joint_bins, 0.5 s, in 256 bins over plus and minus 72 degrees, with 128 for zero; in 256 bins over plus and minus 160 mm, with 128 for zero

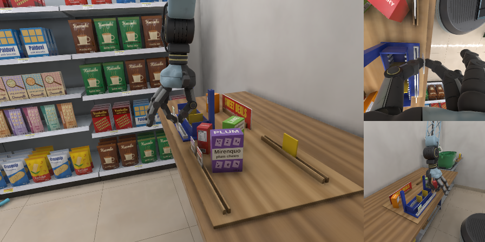R joints 5 78 25 100 113 -25 85, 597 165 891, -11 2 -99, -95 29 11, 0, tips 0 -12 175, 30 95 176, 0 8 177, -30 95 176. Torso joints 876. Camera 303 -426 1126, 44 83 -36, 87 -49 -7

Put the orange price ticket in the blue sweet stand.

130 130 129 126 129 126 125 0 128 128 128 128 128 128 128 128 128 128 128 128 128
